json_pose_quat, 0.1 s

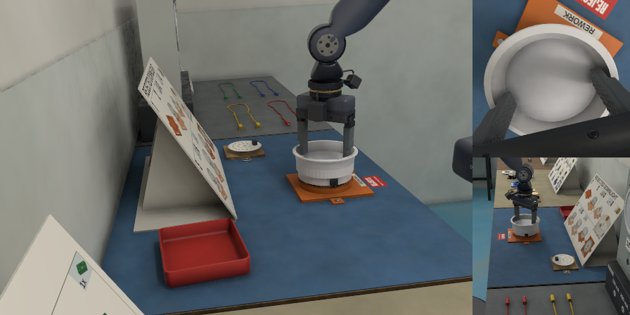R 408 -210 899, 0 0 -100, -45 89 0, 89. Base. Camera 961 537 1225, -40 -85 -34, -90 44 -5
{"arm": {"position": [0.408, -0.210, 0.899], "rotation": [0.001, -0.233, 0.973, 0.001], "gripper": 0.089}, "base": [0.000, 0.000, 0.000]}

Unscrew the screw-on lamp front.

{"arm": {"position": [0.407, -0.210, 0.900], "rotation": [0.001, -0.479, 0.878, -0.001], "gripper": 0.092}}
